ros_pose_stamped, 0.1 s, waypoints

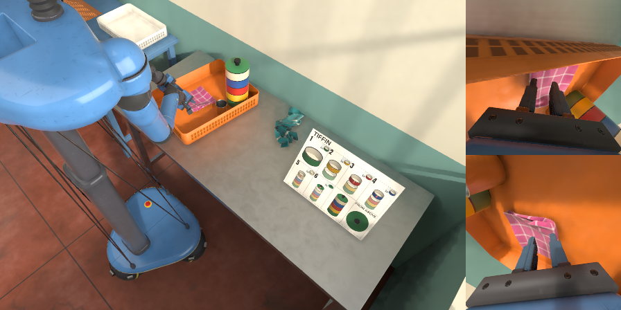R 528 116 57, 57 16 -81, -82 13 -56, 26. L 545 230 57, 50 -32 -81, 82 -12 56, 26. Base. Camera -213 -894 1298, 42 40 -81, 68 -73 -1
right_pose: {position: {x: 0.5281, y: 0.1157, z: 0.0574}, orientation: {x: -0.645, y: 0.698, z: -0.144, w: 0.275}}
right_gripper: {position: 0.0264}
left_pose: {position: {x: 0.5451, y: 0.2303, z: 0.0574}, orientation: {x: 0.743, y: 0.592, z: 0.101, w: 0.295}}
left_gripper: {position: 0.0264}
base: {forward: 0.0000, left: 0.0000, turn_left: 0.000}

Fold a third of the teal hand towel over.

right_pose: {position: {x: 0.5124, y: 0.1113, z: 0.1073}, orientation: {x: -0.645, y: 0.698, z: -0.144, w: 0.276}}
left_pose: {position: {x: 0.5363, y: 0.2281, z: 0.1072}, orientation: {x: 0.743, y: 0.591, z: 0.101, w: 0.296}}
base: {forward: -0.0001, left: 0.0005, turn_left: 0.001}
